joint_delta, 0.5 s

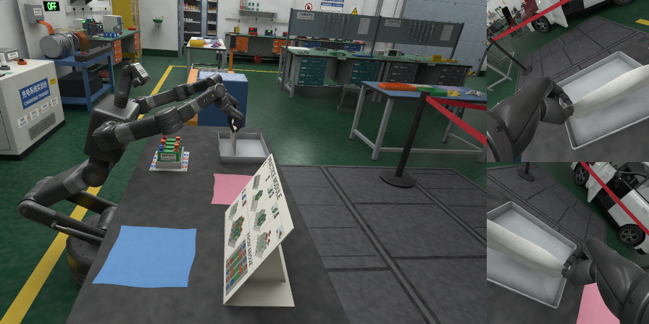R joints 133 23 -94 75 83 -77 55, 677 -83 960, 0 6 -100, 100 -1 0, 0, tips 14 41 123, 16 54 125, 7 45 63, -10 43 56, -22 42 51. L joints 120 33 -74 79 77 -80 51, 677 131 961, 0 -23 -97, -100 0 0, 0, tips 15 -41 123, 17 -55 124, 6 -45 63, -10 -43 56, -22 -42 51. Torso joints 102. Base. Camera 526 -1572 1513, 12 89 -44, 99 -10 8

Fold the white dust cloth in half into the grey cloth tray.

R501502506498508497490500t502514495i502487495m500500500r500500500l501499501 L504502502507500493509500t502488495i501512495m500500500r500500500l500500500 B500500500
